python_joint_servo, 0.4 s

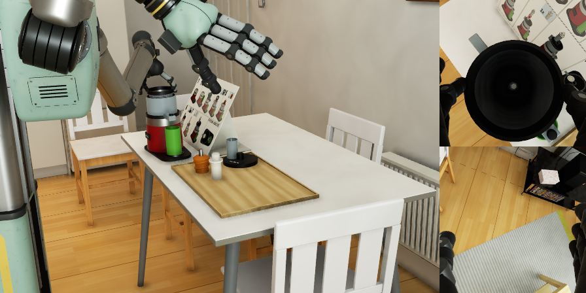R joints 160 -6 97 136 68 17 -167, 393 -462 528, 67 2 -74, 44 -81 38, 126, tips 0 -75 145, 23 74 147, 0 74 147, -23 74 147. L joints 18 32 65 85 18 -91 64, 312 869 259, 23 45 -86, 89 -46 -1, 102, tips 0 63 145, 23 -79 145, 0 -57 147, -23 -78 145. Torso joints 809. Base. Camera 238 -1326 680, 13 95 -30, 99 -15 -5
right.servo_j([2.801, -0.099, 1.692, 2.382, 1.180, 0.295, -2.922])
right.gripper.move(0.126)
right.move_thumb(0.000, -0.075, 0.145)
right.move_index(0.023, 0.074, 0.147)
right.move_middle(0.000, 0.074, 0.147)
right.move_ring(-0.023, 0.074, 0.147)
left.servo_j([0.306, 0.560, 1.135, 1.488, 0.322, -1.582, 1.121])
left.gripper.move(0.102)
left.move_thumb(0.000, 0.063, 0.145)
left.move_index(0.023, -0.079, 0.145)
left.move_middle(0.000, -0.057, 0.147)
left.move_ring(-0.023, -0.078, 0.145)
torso.move(0.809)
base.move(0.000, 0.000, 0.000)

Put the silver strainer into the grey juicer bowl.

left.servo_j([0.307, 0.547, 1.143, 1.478, 0.320, -1.559, 1.115])
left.gripper.move(0.087)
left.move_thumb(0.000, 0.044, 0.147)
left.move_index(0.023, -0.078, 0.145)
left.move_middle(0.000, -0.029, 0.146)
